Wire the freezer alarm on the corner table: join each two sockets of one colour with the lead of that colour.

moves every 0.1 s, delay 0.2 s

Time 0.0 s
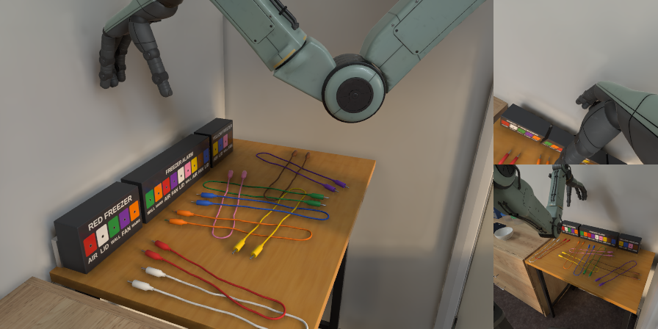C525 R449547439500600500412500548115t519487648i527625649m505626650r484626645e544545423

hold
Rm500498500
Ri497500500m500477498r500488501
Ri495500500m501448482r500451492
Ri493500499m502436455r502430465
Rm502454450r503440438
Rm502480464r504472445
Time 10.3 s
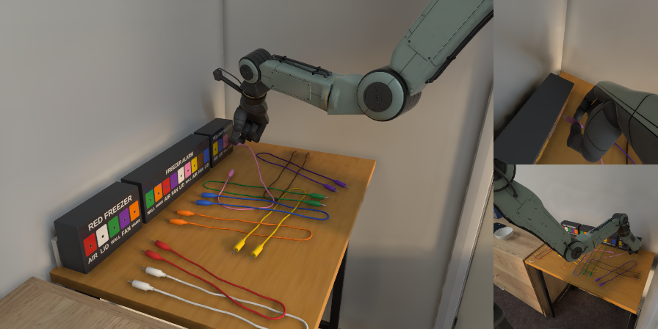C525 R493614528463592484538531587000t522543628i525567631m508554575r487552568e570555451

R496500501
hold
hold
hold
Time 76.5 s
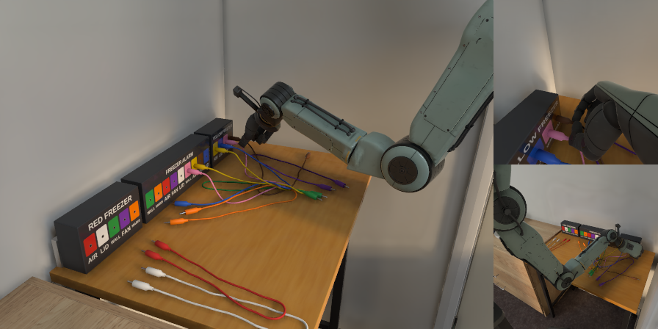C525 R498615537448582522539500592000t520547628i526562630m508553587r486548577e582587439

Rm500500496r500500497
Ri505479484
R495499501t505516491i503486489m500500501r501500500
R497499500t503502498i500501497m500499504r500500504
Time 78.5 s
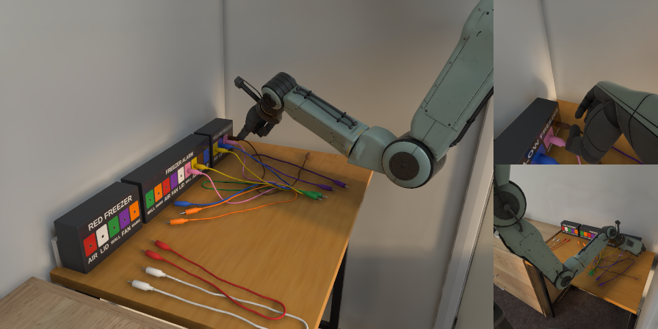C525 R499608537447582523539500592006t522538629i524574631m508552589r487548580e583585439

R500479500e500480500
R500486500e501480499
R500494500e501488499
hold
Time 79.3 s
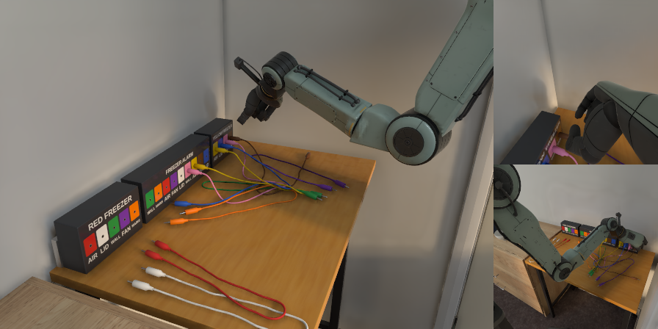C525 R499597537447582522539500592006t522538629i524574631m508552589r487548580e583573439

R525506496498511496500
R532508494497517495500i500501500
R535509494496523494500
R534509494496525494500
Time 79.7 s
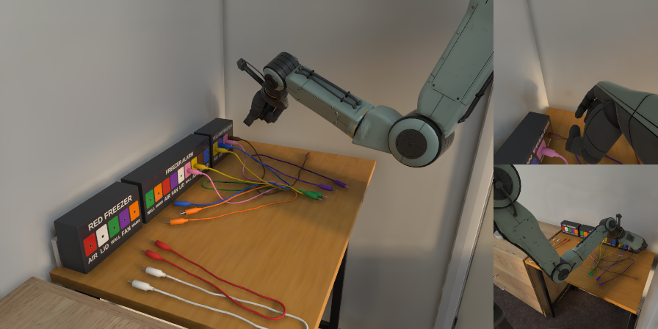C525 R506599536453584526549500587007t522538629i524575631m508552589r487548580e584573438

R532509494496526495500
R533509495495526495500
R533508495494526495500
R532508495494526496500
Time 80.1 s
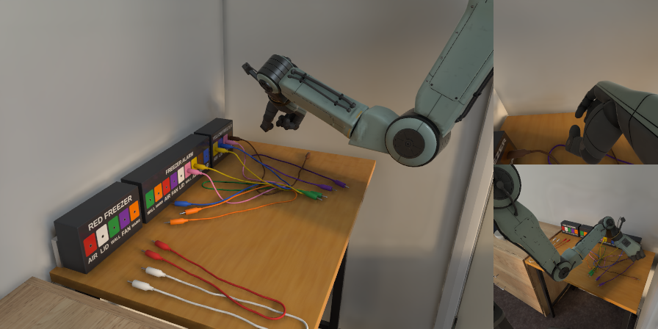C525 R522603533472589535578500562007t522538629i524575631m508552589r487548580e582573438

R531509496493526497500
R529513497493524497500
R527517497493521498500
R521520497494516498500
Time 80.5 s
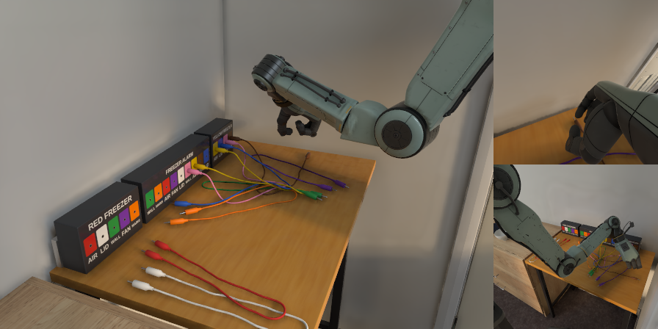C525 R537607532489593534596501528007t522538629i524575631m508552589r487548580e578570443

R513519498495511499500
R506512499497506499500
hold
hold
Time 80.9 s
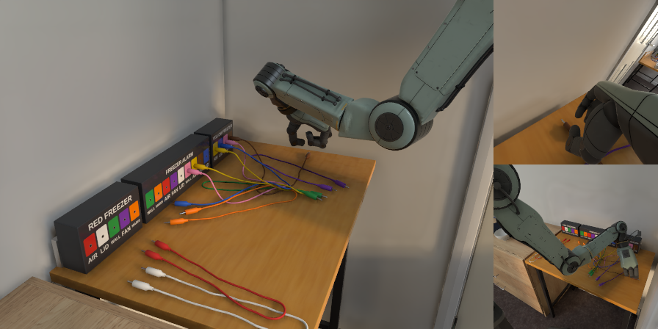C525 R545616530498596528600500507007t522538629i524575631m508552589r487548580e577568447

hold
R500509501500498500500t501499500i500501500
R501519501499497501500
R501519500t500499500
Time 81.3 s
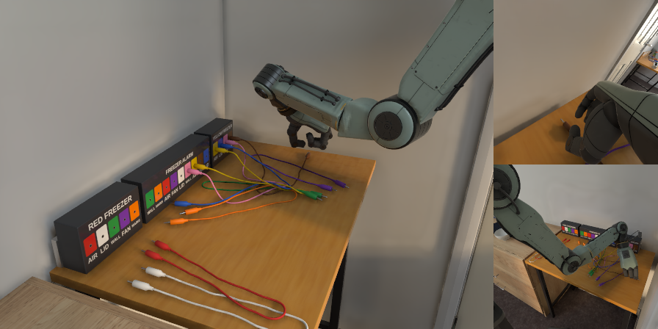C525 R545617530499596528600500507007t522538629i524576631m508552589r487548580e576568448

R500514500500499500500
R500510500
R500507500t500501500i500498500
R500504500t500505500i500495500
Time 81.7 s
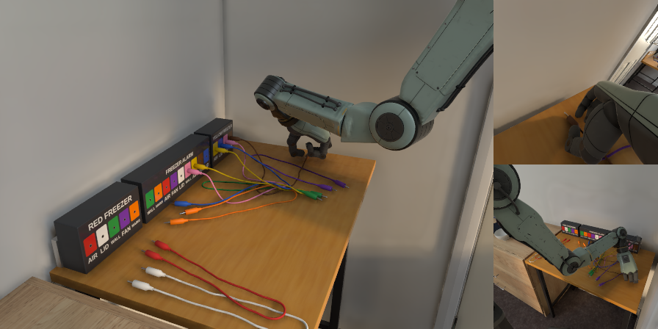C525 R545624531498596527600500509009t522537629i524576631m508552589r487548580e577569447

R500502500i500495500
Rt500503500i501495500
Ri501495500
Rt500498500i500498499
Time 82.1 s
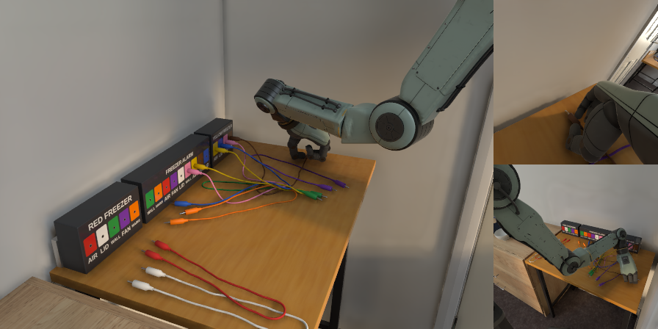C525 R545626531497596527600500509003t523541629i524572631m508552589r487548580e577569447

R500502500t500502498i500496497m500500498r500500497
Rt501506496i501493495m500500496r500500496
Rt501507497
Rt501509497i502492497m500500496r500500496
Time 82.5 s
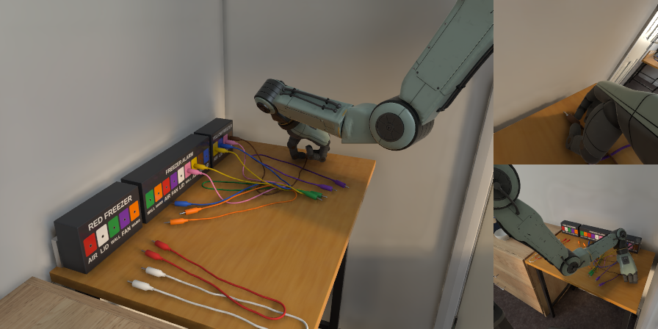C525 R545626531497596527600500509001t523541627i524569630m508552588r487548578e577569447

Ri501493498m500500496
R501500500m500500496r500500497
Rt501508497i501492497m500500496r500501497
R500500500t501509497m500500496r500501497
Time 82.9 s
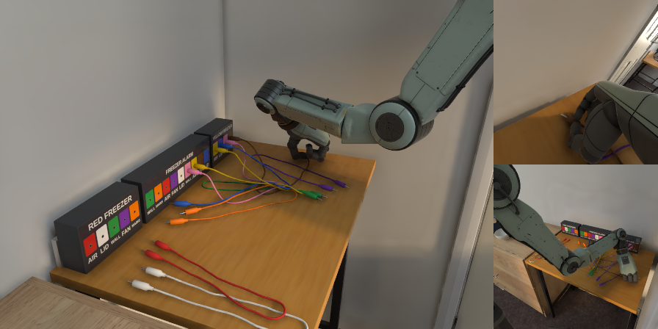C525 R545626531497596527600500509000t522543627i525567629m508552583r487548574e577569447

R500497500r500501497
R500492500i501492496m500500497r500501497
R498484499500497501500t502505498i501494497m500501497
R494479499500494503500t502503499i501497498r500501498
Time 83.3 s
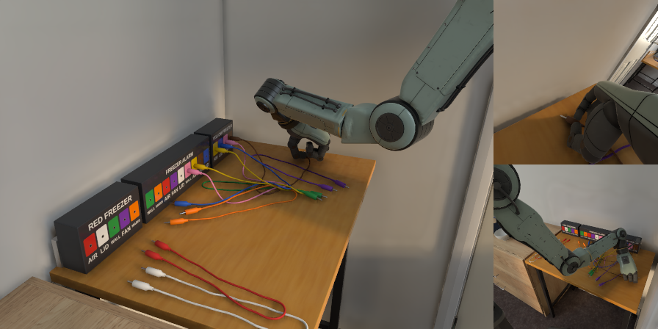C525 R545625531497596527600500509000t522543628i525567630m508552578r487550570e577569447

R492478498499493503500m500501499r500502499
R491479498499492503500
R490480498499491503500
R489481497499491503500
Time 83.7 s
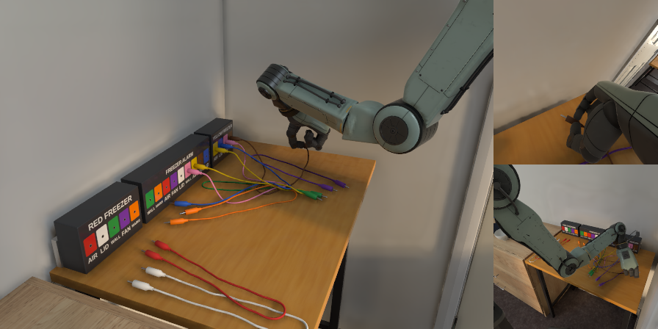C525 R542616530491596526598504518000t522543628i525568630m508554576r487551568e579570446

R485487495499491503500
R481494494499491503500
R479497494499491503500
R477498493499490504500
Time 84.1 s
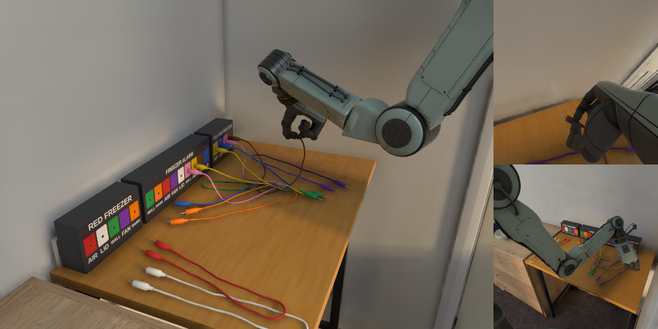C525 R536609528483596523594509532000t522543628i525568630m508554576r487552568e579570444

R469499488498487505500
R462500483498484505500
R458500480497482506500
R459500478496482506500t502504498i500495498
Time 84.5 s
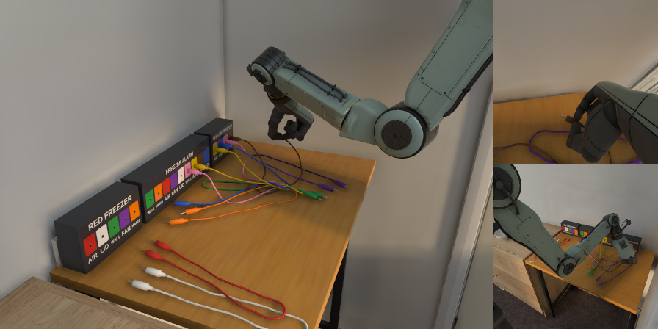C525 R523608523474595517586515548000t522543628i525568630m508554576r487552568e578570442

R461500476496482505500t502505498i500494498
R463500473496482505500t502506497i501493497
R465500471495482505500t502508497
R466500469495482505500t502509496i502492495
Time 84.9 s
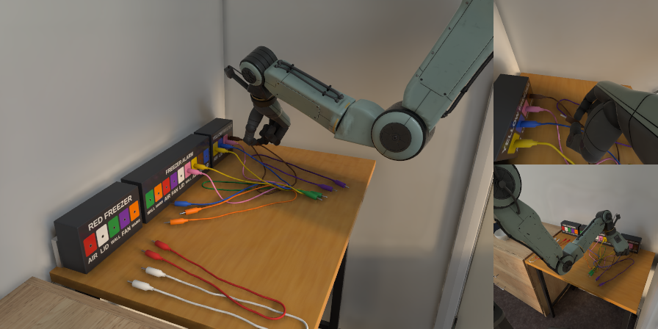C525 R505609512464593503569524569000t523543628i525567631m508554576r487552568e576570440

R468500467495482505500
R471502467495483504500t502510496i501490495
R478509476495486503500
R484515486495490503500
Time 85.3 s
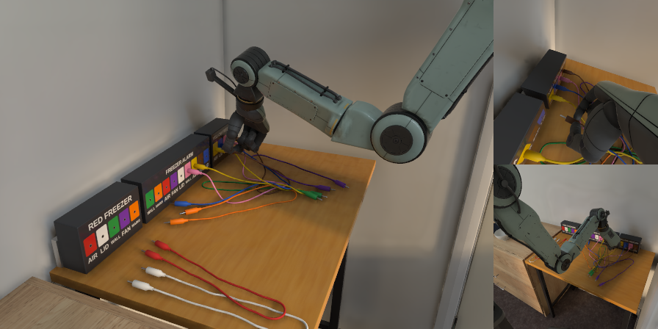C525 R490609497460590486546533582000t523543628i525567630m508554576r487552568e574570437

R490511495497494502500
R494503501
R497499503t502509496i502492496
R500500501t502505498i501495498
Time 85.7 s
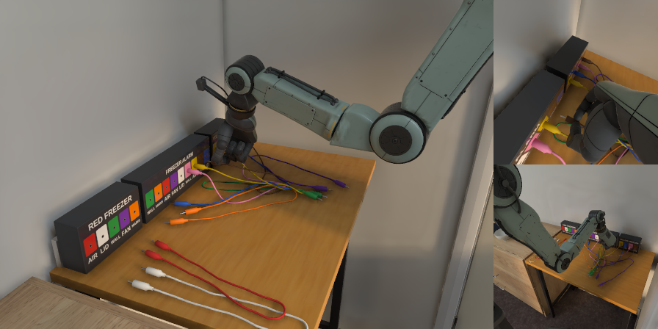C525 R483613491460588476533539586000t523543628i525567631m508554576r487552568e573570436

Rt502504498i501496498
hold
R499501500500501500500
R495502503499504498500
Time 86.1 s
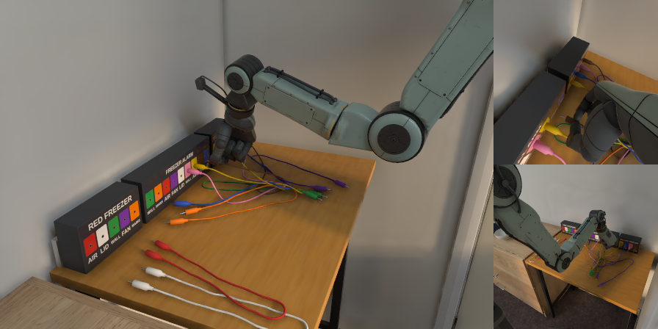C525 R482613492460588476533539586000t523543628i525567631m508554576r487552568e573570437

R491503505498506497500
R490503504499505498500t501505498i500495497
R493502503
R495499502500500500500
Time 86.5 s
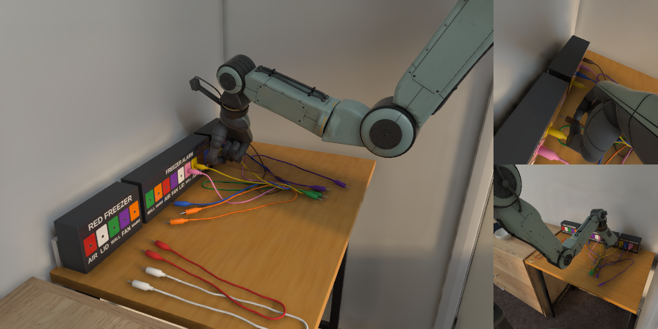C525 R480614493461589477540539583000t523543628i525567631m508554576r487552568e569568438

R497499501
R497500501
R497500502
hold
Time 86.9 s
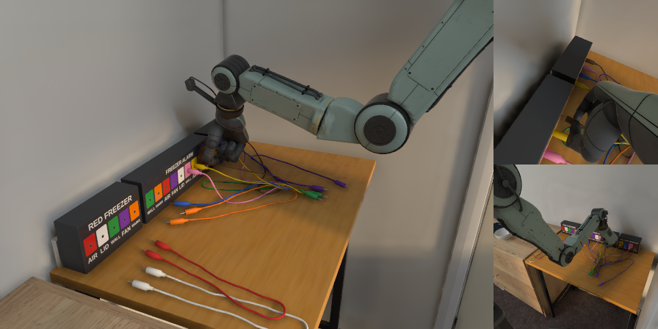C525 R478614494461589477540539583000t523543628i525567631m508554576r487552568e566567439

Rt502506498i501495497
Ri501494497
Rt502508497i501493496
R498500500t503511495i502490494
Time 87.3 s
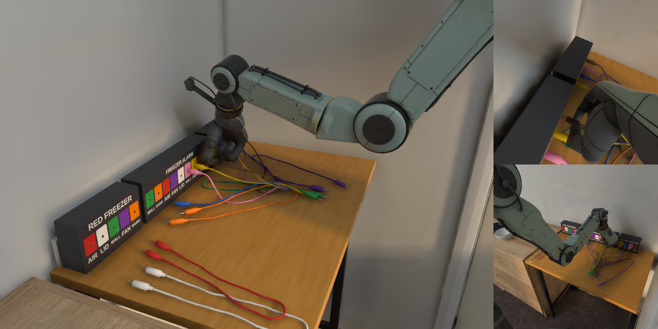C525 R478614494461589477540539583000t523543628i525567631m508554576r487552568e566566440

Rt504518491i504483490m500500501r500499501
Rt505524486i505478485
R497499501
R496499502i506476484r500500499
R494499502m500500499
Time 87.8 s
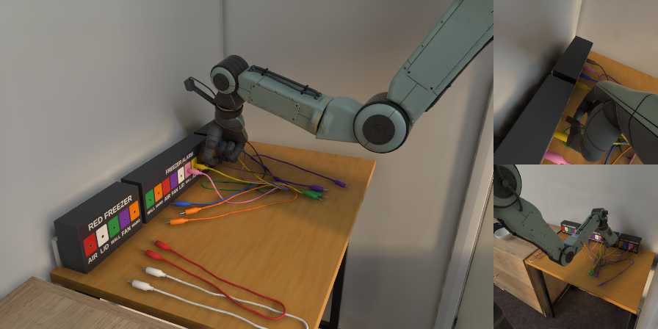C525 R478614494461589477540539583000t523544628i525567631m508554577r487551568e566566440

R492499503
R491499503
R489498504
R487498504
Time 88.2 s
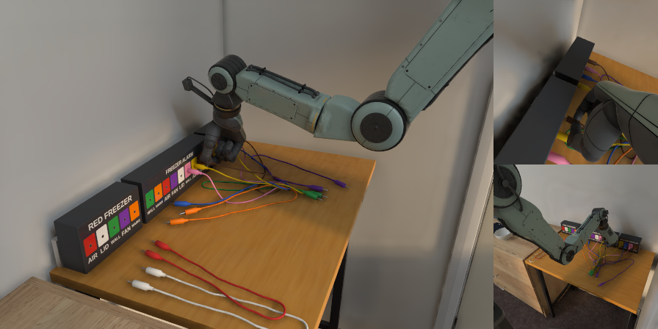C525 R476614495461589477541539583000t522544628i525567631m508554576r487551567e564565440

R486498505t504523485
R489498504
hold
hold
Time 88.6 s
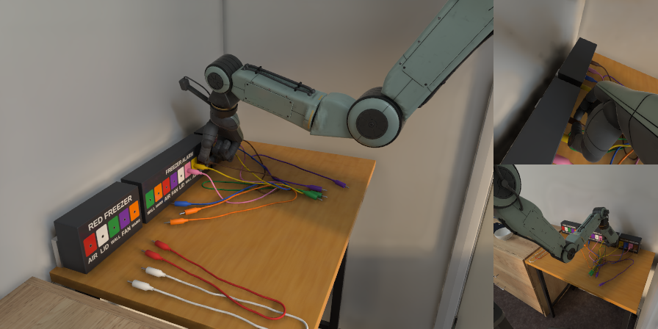C525 R475614496461589477541539582000t520544628i525567631m508554576r487551567e562564441

R493498501t505518490i504481488
R496498500t502506497i501493496
R498499500t500499500i500499500
R499499499i500501500
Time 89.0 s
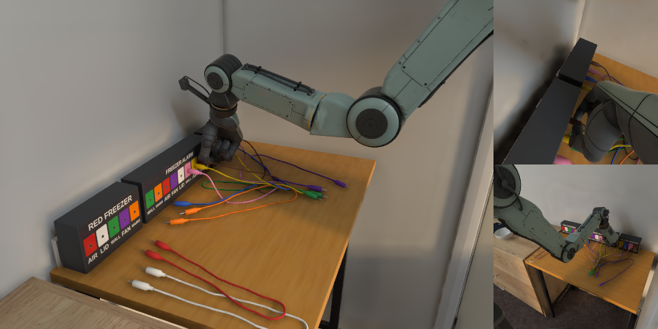C525 R474614496461589477541539582000t519545628i524567631m508554576r487551567e563564441

R499498499t500499500
R500498498t500499500i500500499
R501494498t500497500i500502499
R502491498t501494500i499506498m500499504r500499503
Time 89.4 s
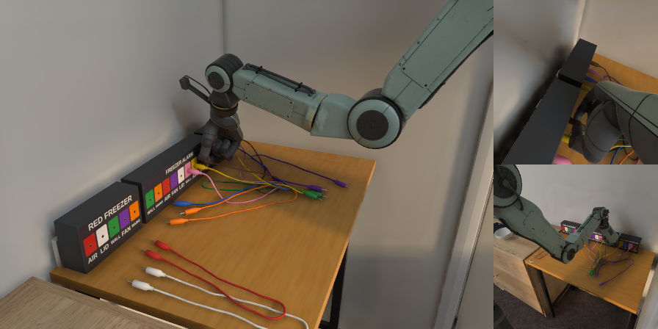C525 R474614496460589477541539583000t519543628i524569632m508554576r487551567e563565441

R502493498t502496501m500498508r500498507
Rm500498509r500497508
Rt502500500i500500499m500500507r500498507
Ri500499500m500501506r500500505
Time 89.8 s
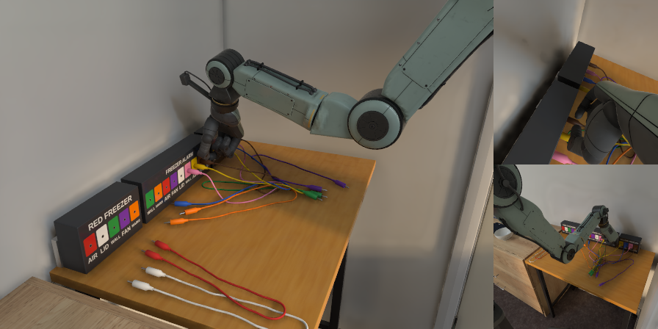C525 R475611495461589477540539583006t520539628i524575630m508552580r487550570e563565441

R500499501m500500503r500500504
R500494500m500500503e499494500
R500486500e500486500
R500480500i500499500m500501501e500480500
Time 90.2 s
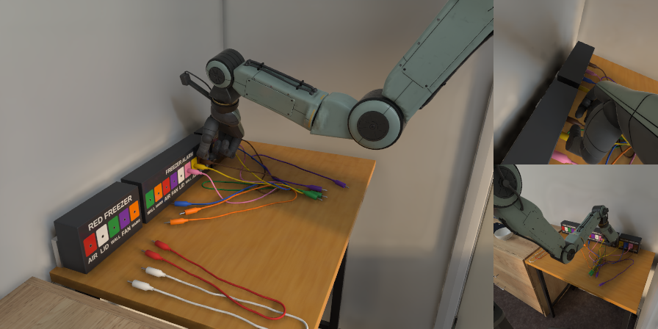C525 R475611495461589477540539583006t522538628i524575630m508552588r487548578e563565441

R500480500e500479500
R500484500e500482500
R500491500e500490500
hold
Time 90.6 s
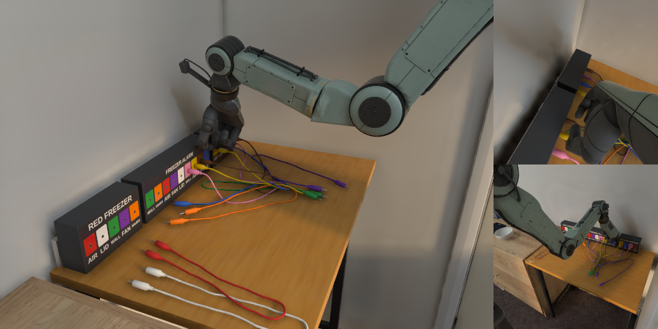C525 R475603495461589477540539583006t522538628i524574630m508552589r487548580e563557441

hold
R500500500
hold
Rt500499500i500501500
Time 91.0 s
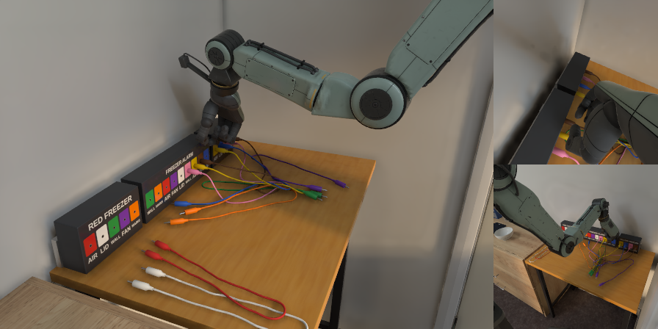C525 R475601495461589477540539583006t522538628i524574630m508553589r487548580e563555441

R498501492502499499500
R494504481505497497500
R490507469509496496500
R488509460511495496500
R487510456512494496500
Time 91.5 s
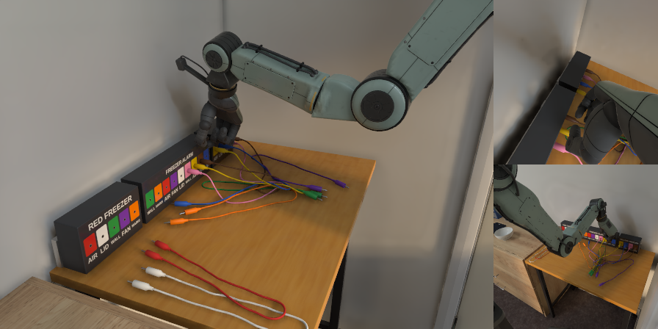C525 R474602491463591479539535585007t522538628i524575630m508553589r487548580e563555438

R486510457512494496500
R488514460512494497500
R490518465512495498500
R493520475510496498500
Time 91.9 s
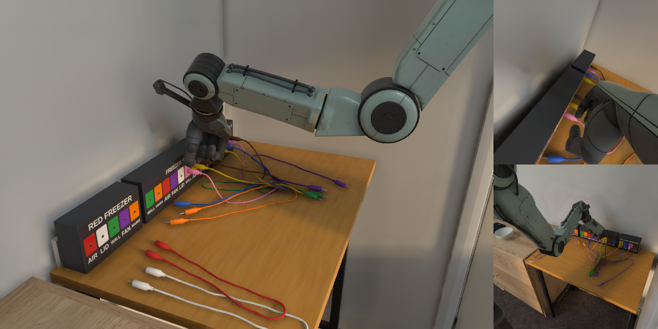C525 R469606473470595493534517593007t522538628i524575630m508553589r487548580e562557428

R495520485507496499500
R498514493504497499500
R500505498
hold
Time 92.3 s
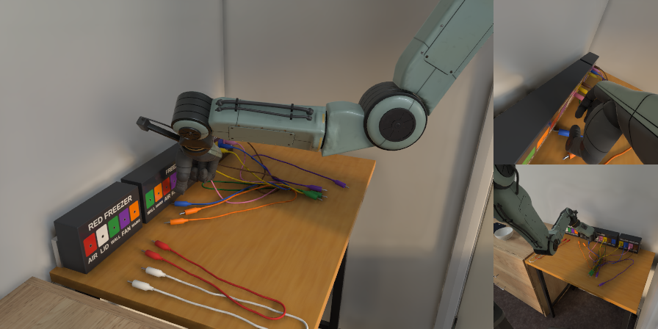C525 R465615462473596507527501596007t522538628i524575630m508553589r487548580e562557421

hold
R498510500499498500500
R495519499499495500500
R496519499
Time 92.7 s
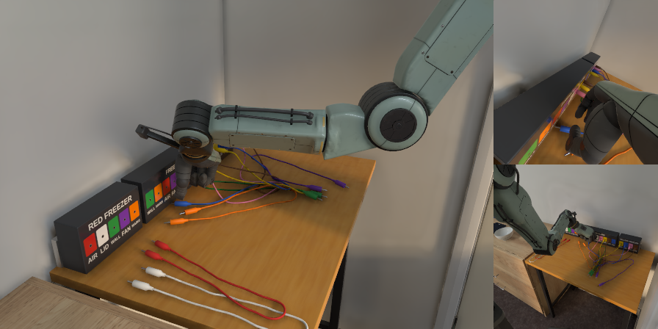C525 R465616462474596508526500596007t522538628i524575630m508553589r487548580e562557420

R499514500
R501509500
R500506500t500501500i500498500
R500504500t500505500i500495500
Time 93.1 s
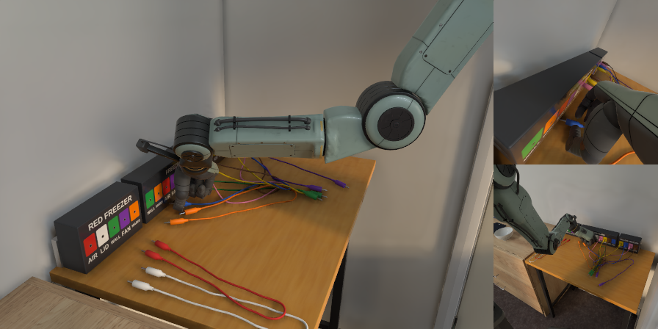C525 R464624461474596506522500598007t522538628i524575630m508553589r487548580e561557421

R500503500
Ri500495500
Ri501495500
Rt500497501i500498500
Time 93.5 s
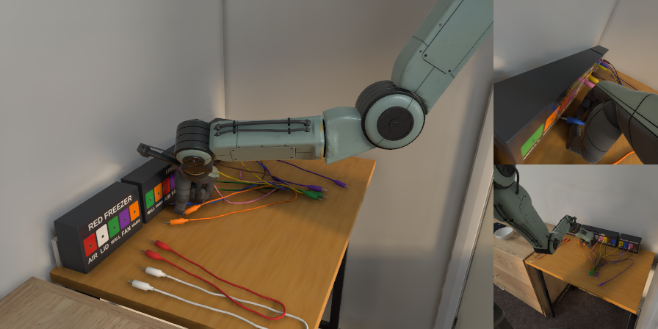C525 R464626461473596506522500598002t522541628i524571631m508553589r487548580e561556421

Rt500501499i500498498m500500499r500500499
R500502500t501505497i501495496m500499496r500500497
Rt501509496i502492495r500500496
Rt501508497m500500496
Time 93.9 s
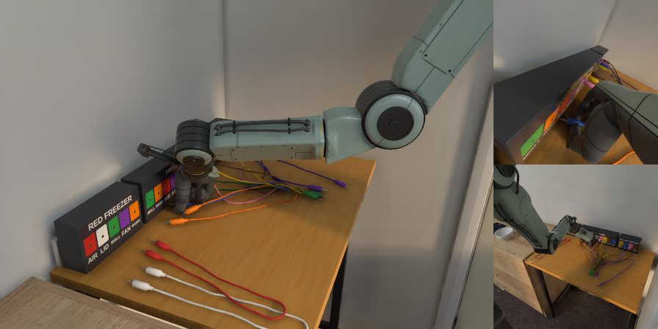C525 R464626462473596506522500597001t522541628i524569630m508553589r487548579e561556421

Rt501509497i501492497m500500496r500500496
Rm500500496
Rm500500496r500500497
Rt501509496i502491496m500500496r500501497
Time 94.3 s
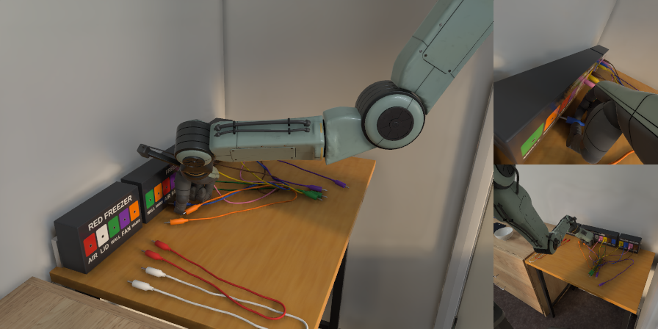C525 R464626461473596506522501598000t523542627i525567629m508552584r487548575e561556421

hold
R500500500m500500497r500501497
R500496500
R503493499t500508497i500493497m500501498r500501498
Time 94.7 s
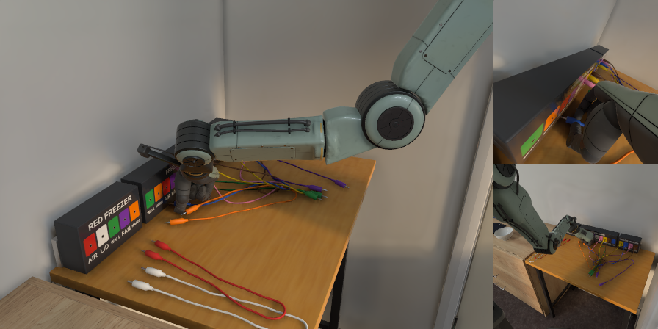C525 R464626461473596506522500598000t523543627i525567630m508552579r487549571e561556421

R511492496499501500500t500505499i500496499m500501498r500501498
R519489493498503500500t500504499i500497499m500502498r500502498
R524480493497506500500t501505498i501496498
R525472499495508500500t501506497i501494497
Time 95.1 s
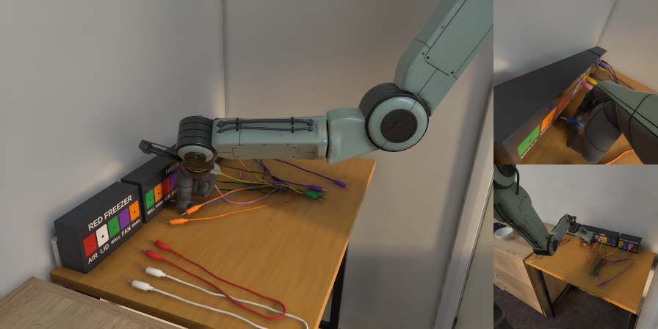C525 R466624461473596505523501597000t523543628i525567631m508553577r487550568e563558420

R518470513494508499500t501507496
R512473527495508499500t501508496i502492496
R511484538495508499500t501509495i502491495
R513495544495508500500t501509496
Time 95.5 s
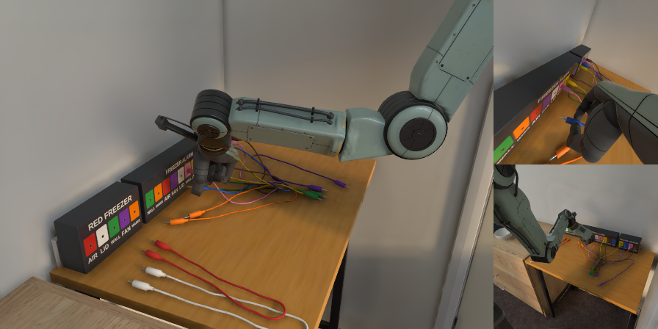C525 R476612461473596501533508594000t523543628i525567631m508554575r487552567e570561421

R514499545495508500500t500506497i500495497
R515500544496507500500t500504498i500497498
R515501544496508501500t500505498i500496498
R513503541496508501500t500504498i501496498
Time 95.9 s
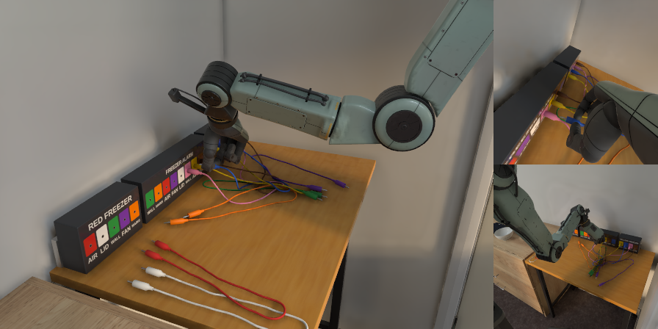C525 R481608479474596497544515589000t523543628i525567631m508554575r487552567e569560428

R508509533497506501500t500505498i501495498
R504513522498504500500i501494497
R499508511t501507497i501493496
R495501504t501508497i502492496
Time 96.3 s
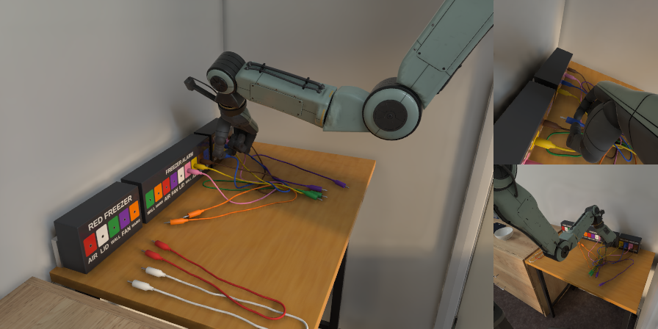C525 R487611496472596493553521582000t523543628i525568631m508554575r487552567e568558436

Rt501506497i501494497
Rt500504498i500496498
Ri500496498
hold
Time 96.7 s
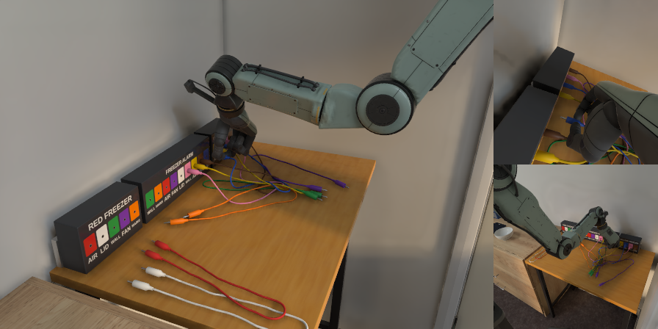C525 R486613500472596493554522581000t523543628i525567631m508554575r487552567e566556438

R498501501
R493503503499499498500
R489504505498499497500
R491502504
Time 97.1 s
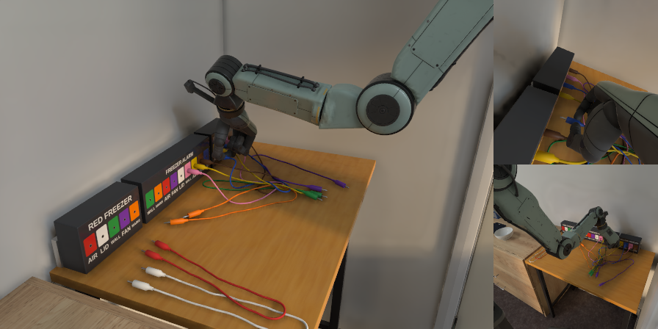C525 R485613500472596493554522581000t523543628i525567631m508554575r487552567e565556438

R494501503
R496500502
R496499501
R497499501
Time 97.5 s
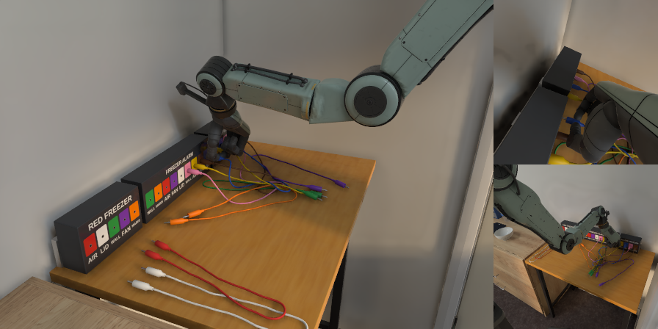C525 R482614501475596491554522581000t523543628i525567631m508554575r487552567e560553441

R497500501
hold
hold
Rt501506498i501494497
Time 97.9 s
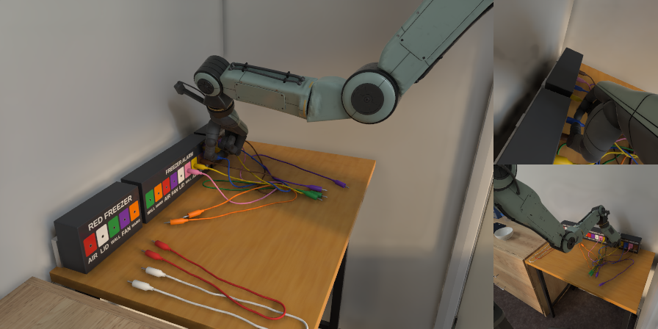C525 R480614502475596491554522581000t522543628i524568631m508554575r487552567e559552441

Rt502511495i502490494m500499502r500500501
R498500501t503517491i504484490r500500502
R497500501t504522487i505479486r500500501
R495500502t504523486i505478486m500500499
